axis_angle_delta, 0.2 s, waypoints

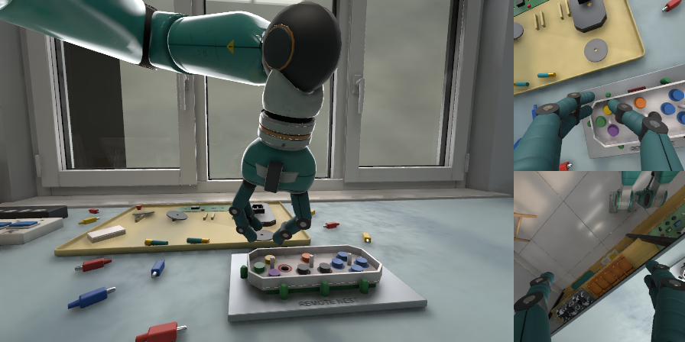R 347 -271 236, 0 0 -100, 0 100 0, 126, tips 0 -75 146, 12 74 147, -12 74 147. L 417 208 63, 28 33 -90, 39 -90 -21, 20, tips 0 21 146, 12 -15 146, -12 -17 147. Base. Head 34 6. Camera 163 51 183, 82 56 -10, 56 -83 0

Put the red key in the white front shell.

right position: 0.0 0.1 0.1; rotation: -0.82 -0.57 0.04 0.1
left position: 0.3 3.1 0.9; rotation: -0.75 0.64 -0.16 13.8; gripper: 1.8; thumb: 0.0 -0.3 0.0; index: 0.0 -0.1 0.0; middle: 0.0 0.0 0.0
base: 0.0 0.0 0.0
